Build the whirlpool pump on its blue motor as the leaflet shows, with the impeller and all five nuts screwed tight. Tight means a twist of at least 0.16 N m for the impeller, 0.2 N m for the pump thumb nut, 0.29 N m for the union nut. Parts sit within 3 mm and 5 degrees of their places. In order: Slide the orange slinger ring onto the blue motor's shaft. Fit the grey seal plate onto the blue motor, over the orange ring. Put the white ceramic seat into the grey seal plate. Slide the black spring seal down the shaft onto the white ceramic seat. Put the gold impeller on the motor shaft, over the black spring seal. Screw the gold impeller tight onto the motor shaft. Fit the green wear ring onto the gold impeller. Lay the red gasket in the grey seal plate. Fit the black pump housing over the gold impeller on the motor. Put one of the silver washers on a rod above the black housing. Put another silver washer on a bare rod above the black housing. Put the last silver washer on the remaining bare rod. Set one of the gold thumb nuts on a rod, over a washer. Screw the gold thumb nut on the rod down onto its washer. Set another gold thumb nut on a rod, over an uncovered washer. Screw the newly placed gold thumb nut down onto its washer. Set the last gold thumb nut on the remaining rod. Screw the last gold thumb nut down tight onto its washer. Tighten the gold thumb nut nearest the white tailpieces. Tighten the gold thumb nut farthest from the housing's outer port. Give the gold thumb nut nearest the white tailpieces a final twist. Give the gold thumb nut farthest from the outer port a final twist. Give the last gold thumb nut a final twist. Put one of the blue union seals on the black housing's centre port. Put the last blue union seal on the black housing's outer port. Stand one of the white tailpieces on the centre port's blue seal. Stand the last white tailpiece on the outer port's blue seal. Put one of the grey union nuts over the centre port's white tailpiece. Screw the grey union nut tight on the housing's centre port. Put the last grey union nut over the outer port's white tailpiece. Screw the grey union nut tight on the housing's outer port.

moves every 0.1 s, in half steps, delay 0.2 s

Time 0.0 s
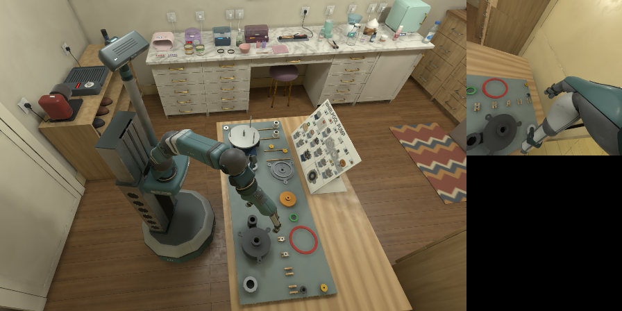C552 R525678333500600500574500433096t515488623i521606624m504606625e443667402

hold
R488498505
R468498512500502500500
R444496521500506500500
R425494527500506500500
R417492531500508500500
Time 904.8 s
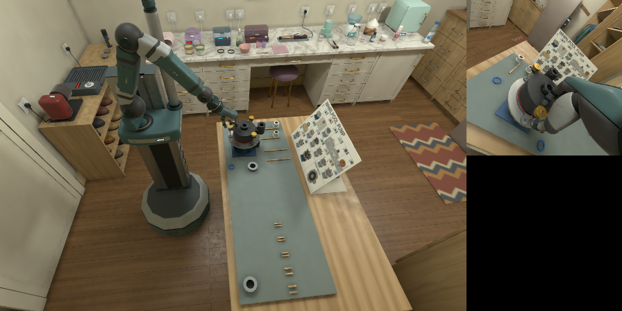C552 R497712472499600500600501496022t516523625i514575627m506543574e405597472

Rt500504500i501491500
Rt500498500i501494500
Rt500504499i501492498m500500499
Rt501511497i502487495m500500497
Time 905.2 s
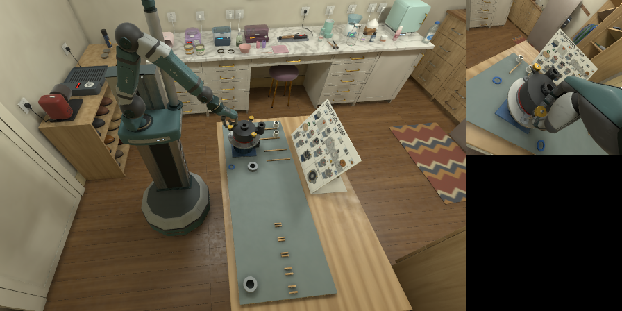C552 R497712472499600500600501496012t515527624i515565627m506544574e405597472

Rt501517495i502482493
Rm500500497
Rm500500497
Rt501515496i503483494m500500497
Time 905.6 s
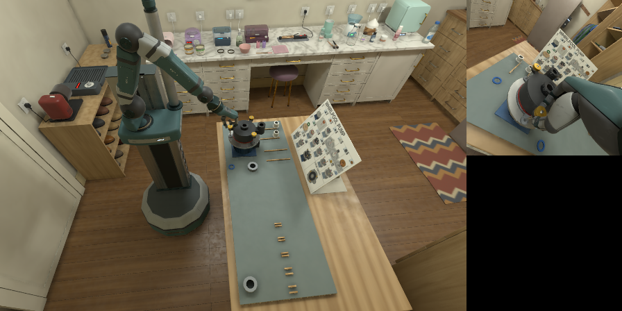C552 R497712472499600500600501496011t516527624i515563626m506544572e405598472

Rm500500497
hold
Rm500500497
hold
Rm500500497
hold
Rm500500497
hold
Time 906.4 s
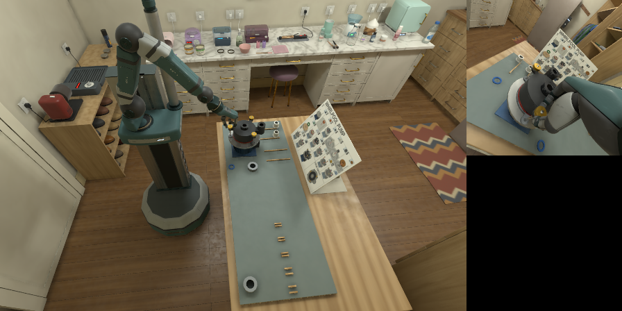C552 R497712472499600500600501496011t516528624i515562626m506544566e405598472

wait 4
Rt501513497i502488496m500500501
Rt500499500i500501500m500500502
Rt499495500i500505500m500500503
Rt495496500i505503500
Rt489500500i511499500m500500502
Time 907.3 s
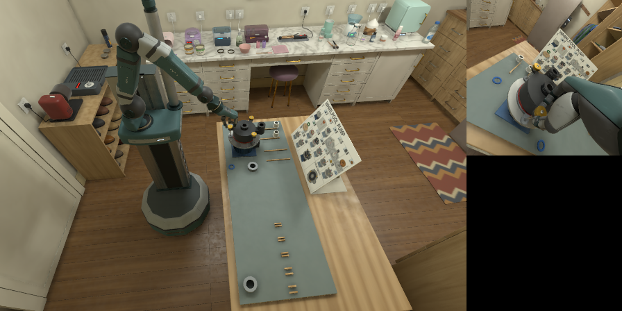C552 R497712472499600500600501496012t516527624i515564626m506544564e405598472

Rt486505500i514495500m500500502
Rt487507500i511493500
Rt496509500i504491499m500500502
Rt506513499i496487497
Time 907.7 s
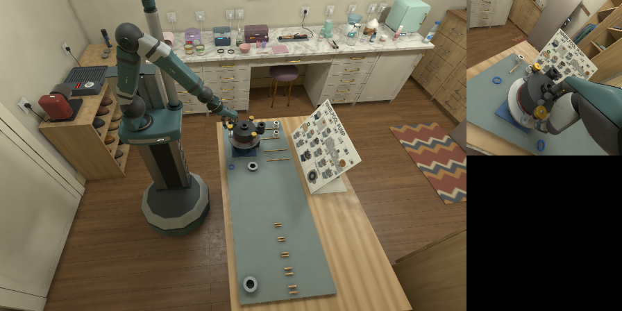C552 R497712472499600500600501496014t506526624i526565626m506544566e405598472

Rt512516498i491484495
Rt514510499m500500501
Ri494489496
Rt514510498i494488495
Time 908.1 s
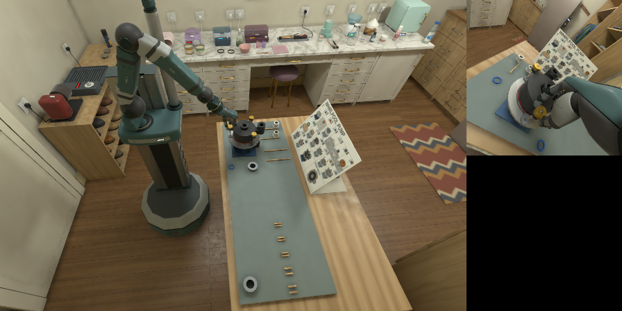C552 R497712472499600500600501496002t502533624i529556625m506544568e405598472

Rt514512496
Rt514513496i493487494
Rt515514495
Rt514516495i494486494
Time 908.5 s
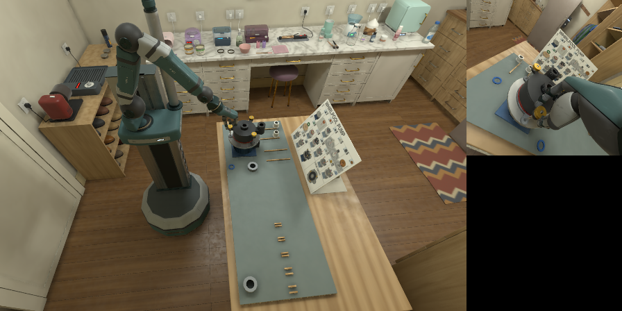C552 R497712472499600500600501497005t505531625i526558626m506544569e405597472

Rt513517494m500500501
hold
Rt509499500i497502500
Rt509497500i497504500
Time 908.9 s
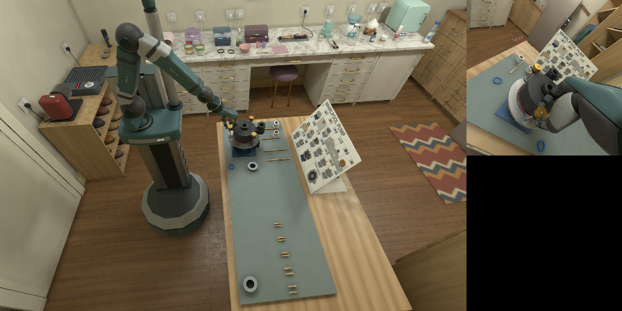C552 R497712473499600500600501497009t508529624i519561626m506544569e405598472

Rt505495500i497506500
Rt499496500i501503500
Rt492499500i508501500
Rt485504500i513497500
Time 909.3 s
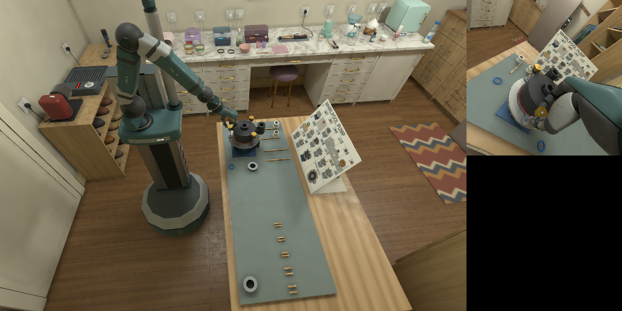C552 R497712473499600500600501497014t516526624i515565626m506544570e405598472

Rt484507500i514493500
Rt491509500i508492499
Rt502512500i500489498
Rt511515498i493485495
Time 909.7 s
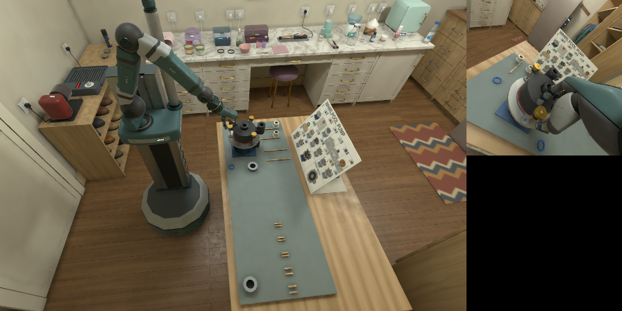C552 R497712472499600500600501496013t503526624i528564627m506544570e405598472

Rt513515497i492484494
Rt514510499i493488496
Rt514510498
Rt514511498i492489495
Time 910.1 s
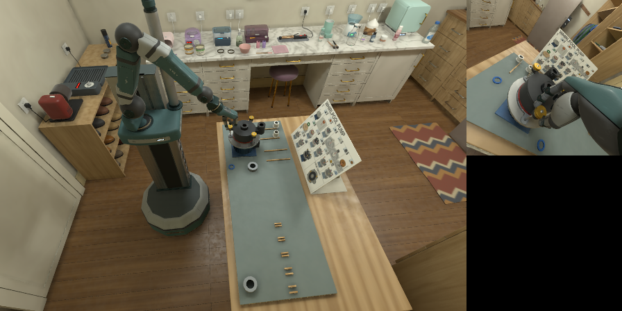C552 R497712472499600500600501496001t502534624i529556625m506544570e405598472

Rt514512496
Rt513514495i493488494
Rt513515494i494487494
Rt514516494
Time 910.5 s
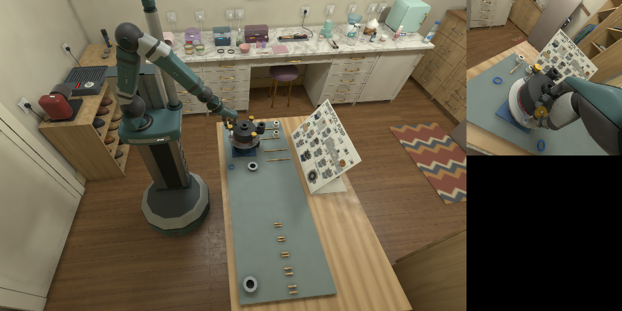C552 R497712473499600500600501497006t506530625i525557626m506544570e405597472

Rt510517494i497487495
R501498486
Rt497493501i496507501
R497498484t495486502i497511501
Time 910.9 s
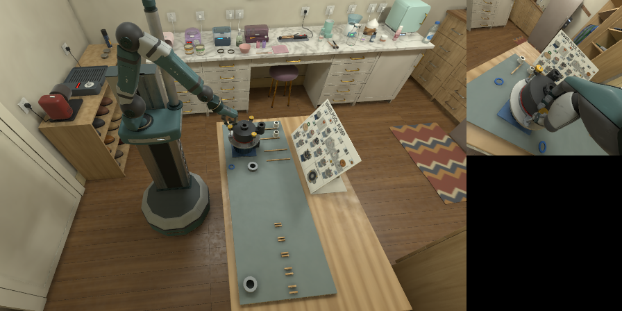C552 R497712474499600500600501497003t520533623i519557625m506544570e406598472

Rt493486502
Rt488494501i504503500
R500500503t485501500i511498500
Rt484506500i515494500
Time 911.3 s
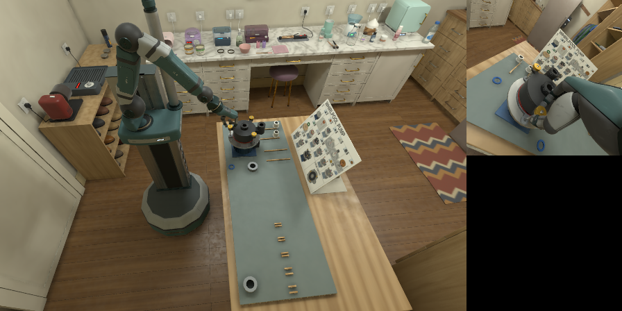C552 R497712472499600500600501496013t520527624i516565626m506544570e405597472

Rt488508500i511493500
Rt498510500i503491499
Rt507514499i494486497
Rt512516498i491483495
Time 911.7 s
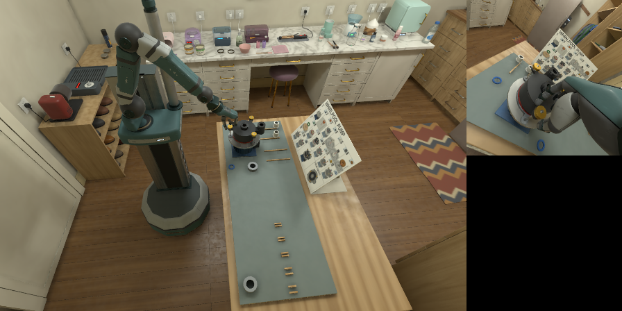C552 R497712472499600500600501496010t501528624i530562626m506544570e405597472

Rt514510499i493488496
hold
Rt514511498
Rt512512497i494488495
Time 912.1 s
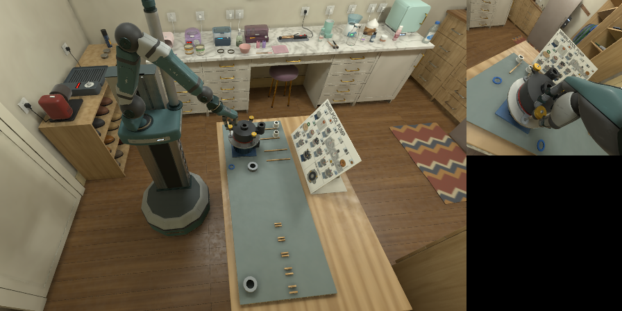C552 R497711472499600500600501496002t501533624i528556626m506544570e405597472

Rt512513496i494488494
Rt512514496
Rt512515495i495487494
Rt513516495
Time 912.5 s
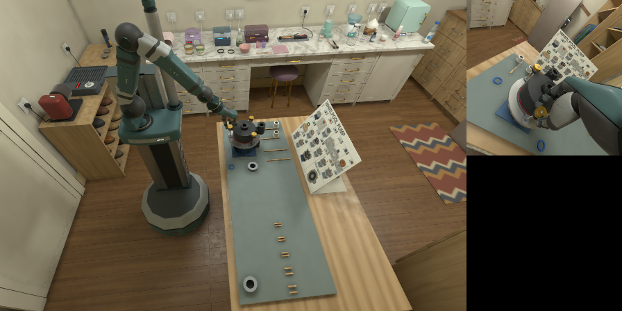C552 R497711473499600500600501497006t506530625i525558626m506544570e405597472

hold
R502500490t500498499i497504500
Rt496494500i499508501
Rt493493500i499508500
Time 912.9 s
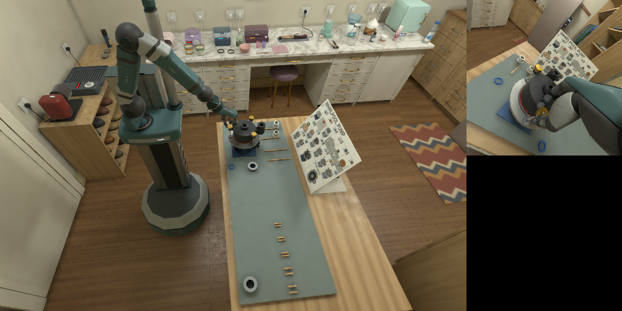C552 R497712474499600500600501497006t516531624i521558626m506544570e405597472

Rt492497500i503504500
Rt491501500i507499500
Rt489505500i510495500
Rt490507500i509494500
